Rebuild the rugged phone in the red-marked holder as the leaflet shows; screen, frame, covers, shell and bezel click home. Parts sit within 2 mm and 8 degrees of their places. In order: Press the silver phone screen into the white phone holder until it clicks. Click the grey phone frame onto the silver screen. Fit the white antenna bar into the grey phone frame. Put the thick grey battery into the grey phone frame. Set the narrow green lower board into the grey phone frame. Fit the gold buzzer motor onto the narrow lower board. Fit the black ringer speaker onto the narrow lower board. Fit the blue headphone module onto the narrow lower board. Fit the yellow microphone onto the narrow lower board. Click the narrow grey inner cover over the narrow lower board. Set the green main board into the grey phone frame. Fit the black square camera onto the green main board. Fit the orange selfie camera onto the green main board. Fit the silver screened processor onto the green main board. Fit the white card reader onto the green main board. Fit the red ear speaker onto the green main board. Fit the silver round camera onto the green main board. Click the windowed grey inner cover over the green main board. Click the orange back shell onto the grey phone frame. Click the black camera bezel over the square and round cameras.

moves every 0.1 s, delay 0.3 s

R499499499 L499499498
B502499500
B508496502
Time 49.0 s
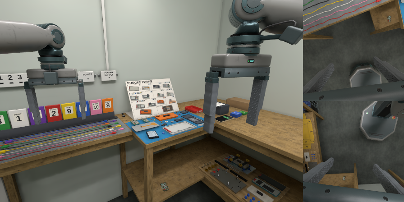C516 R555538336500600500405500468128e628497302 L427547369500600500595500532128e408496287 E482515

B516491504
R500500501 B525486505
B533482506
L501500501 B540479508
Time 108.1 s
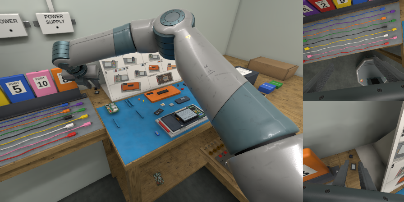C535 R436585411496576565600500507030e521516355 L391540310500600500588500547128e374482227 E472534

R502499501500500500500
hold
hold
hold
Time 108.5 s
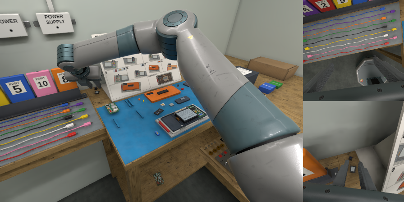C535 R436585412494574567600500509030e523516355 L391540310500600500588500547128e374482227 E472534

R501499499
hold
R502499500
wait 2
R502507501
R501515501
R501518501
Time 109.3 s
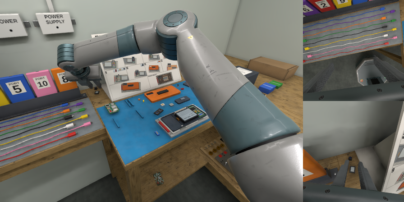C535 R436585413494574567600500509030e523516355 L391540310500600500588500547128e374482227 E472534

R501514500
R501508499
R501503499500500500484
hold
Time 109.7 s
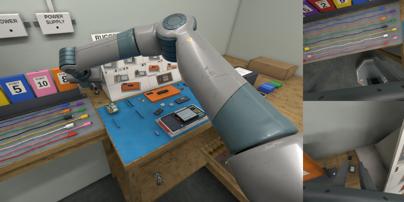C535 R436589413494574567600500509030e522518356 L391540310500600500588500547128e374482227 E472534

hold
hold
R501497500
R501488500
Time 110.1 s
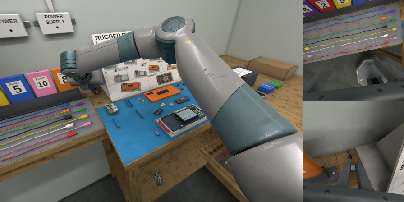C535 R436591413494574567600500509019e522519356 L391540310500600500588500547128e374482227 E472534

R500478497
R498471485500506500500
R499472470500513500500
R514478454500522500500e479479483
R535485444500528500500e488477485
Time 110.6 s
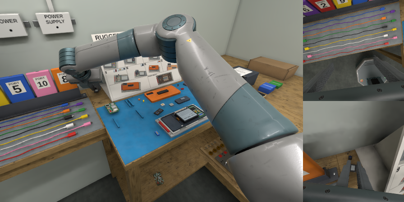C535 R436587413494574567600500509019e522518356 L391540310500600500588500547128e374482227 E472534

R558491446500529500500e506476491
R575495453500528499500
R585498462500526499500
R590499469499524499500
